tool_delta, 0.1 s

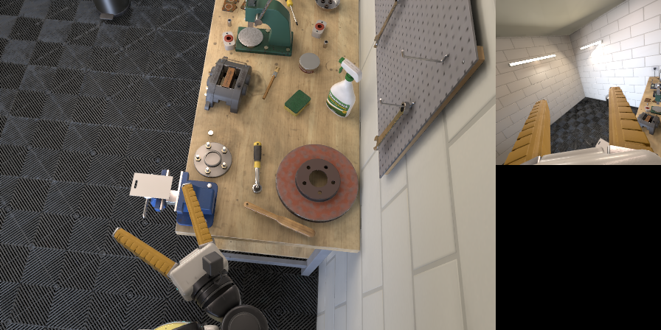R -157 706 224, -63 7 78, 78 7 62, 111. Camera 2350, 1 92 40, 100 -1 0

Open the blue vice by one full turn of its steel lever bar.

R498500500
